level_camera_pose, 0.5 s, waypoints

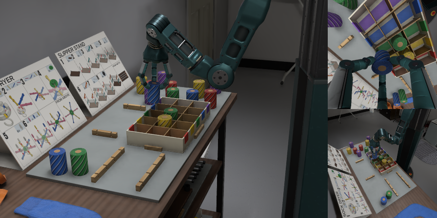R -48 550 1548, -7 100 1, 8 1 -100, 41, tips 0 -29 151, 25 14 151, -24 14 151. Base. Camera 729, -1 39 92, 100 2 0
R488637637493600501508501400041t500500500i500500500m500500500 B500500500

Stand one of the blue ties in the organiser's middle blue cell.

R508644644500600500500500400026t500507497i488493495m509496497
